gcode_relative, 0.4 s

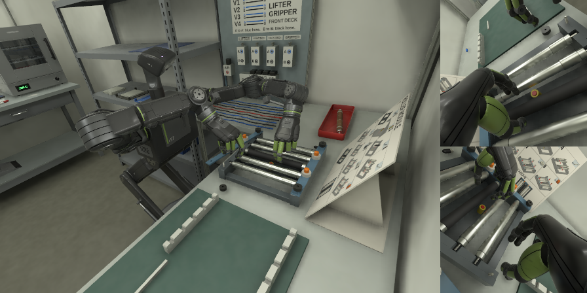R 449 -73 120, 1 0 -100, 99 11 1, 38, tips 15 20 125, 23 73 125, 7 74 125, -10 40 66, -22 39 59. L 582 58 75, 1 0 -100, -11 99 0, 47, tips 15 -17 124, 24 -73 125, 6 -85 124, -10 -41 64, -21 -39 57. Base. Camera 838 -599 552, -54 66 -52, 81 58 -11

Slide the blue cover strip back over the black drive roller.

T1 G91 G1 X-67.9 Y4.1 Z-6.5 A-0.4 B-0.1 C-4.8 S38.0
T2 G91 G1 X-0.9 Y0.3 Z39.9 A0.0 B0.0 C0.0 S39.7
T2 M100 (middle) 0.5 6.9 1.4
T2 M100 (ring) 0.0 0.8 1.1
